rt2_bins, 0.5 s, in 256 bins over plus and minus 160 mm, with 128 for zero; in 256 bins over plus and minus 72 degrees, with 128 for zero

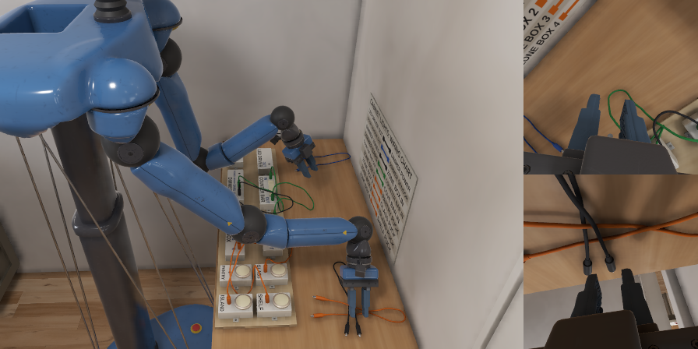R 608 -253 49, -2 -59 -81, 100 -3 0, 25. L 525 202 195, 44 -2 -90, -71 -61 -34, 25. Base. Camera 307 -972 1059, 4 80 -60, 100 -4 1

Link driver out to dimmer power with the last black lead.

0 128 128 126 129 128 127 187 128 128 128 128 128 128 186 128 128 128
